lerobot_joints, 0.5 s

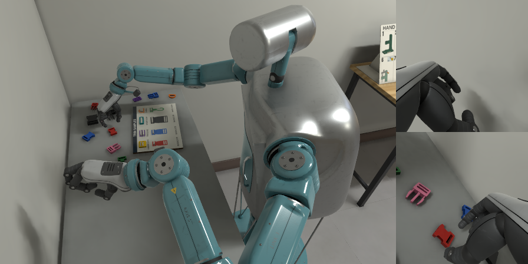R joints 65 32 -35 65 63 -68 -25, 670 -276 47, -1 0 -100, 81 58 -1, 26, tips 15 17 124, 15 73 126, 6 43 74. L joints 81 65 -52 133 31 -75 63, 570 261 303, 57 0 -82, -82 0 -57, 23, tips 17 -20 106, 17 -73 107, 7 -43 74. Torso joints 210. Base. Camera 328 660 852, -2 -74 -67, -100 0 2
{"right_j1.pos": 65.2, "right_j2.pos": 32.4, "right_j3.pos": -34.9, "right_j4.pos": 64.6, "right_j5.pos": 62.6, "right_j6.pos": -68.3, "right_j7.pos": -24.9, "right_grip.pos": 27, "right_thumb_x.pos": 15.2, "right_thumb_y.pos": 17.1, "right_thumb_z.pos": 124.5, "right_index_x.pos": 15.2, "right_index_y.pos": 73.3, "right_index_z.pos": 125.5, "right_middle_x.pos": 6.3, "right_middle_y.pos": 43.4, "right_middle_z.pos": 74.0, "left_j1.pos": 80.6, "left_j2.pos": 64.9, "left_j3.pos": -51.8, "left_j4.pos": 133.4, "left_j5.pos": 31.5, "left_j6.pos": -75.3, "left_j7.pos": 63.3, "left_grip.pos": 24, "left_thumb_x.pos": 16.6, "left_thumb_y.pos": -20.4, "left_thumb_z.pos": 106.4, "left_index_x.pos": 16.5, "left_index_y.pos": -73.2, "left_index_z.pos": 107.3, "left_middle_x.pos": 6.6, "left_middle_y.pos": -43.5, "left_middle_z.pos": 73.8, "t1.pos": 209.6, "forward.pos": 0.0, "left.pos": 0.0, "turn_left.pos": 0.0}

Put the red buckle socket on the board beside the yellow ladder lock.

{"right_j1.pos": 64.3, "right_j2.pos": 31.3, "right_j3.pos": -35.2, "right_j4.pos": 63.8, "right_j5.pos": 60.0, "right_j6.pos": -65.5, "right_j7.pos": -21.8, "right_grip.pos": 25, "right_thumb_x.pos": 15.2, "right_thumb_y.pos": 19.1, "right_thumb_z.pos": 124.3, "right_index_x.pos": 15.3, "right_index_y.pos": 73.5, "right_index_z.pos": 125.3, "right_middle_x.pos": 6.8, "right_middle_y.pos": 43.4, "right_middle_z.pos": 74.2, "left_j1.pos": 80.6, "left_j2.pos": 64.9, "left_j3.pos": -51.8, "left_j4.pos": 133.5, "left_j5.pos": 31.5, "left_j6.pos": -75.3, "left_j7.pos": 63.3, "left_grip.pos": 24, "left_thumb_x.pos": 17.0, "left_thumb_y.pos": -20.6, "left_thumb_z.pos": 106.8, "left_index_x.pos": 16.5, "left_index_y.pos": -73.3, "left_index_z.pos": 107.2, "left_middle_x.pos": 6.7, "left_middle_y.pos": -43.5, "left_middle_z.pos": 73.9, "t1.pos": 209.6, "forward.pos": -0.2, "left.pos": 0.0, "turn_left.pos": 0.0}
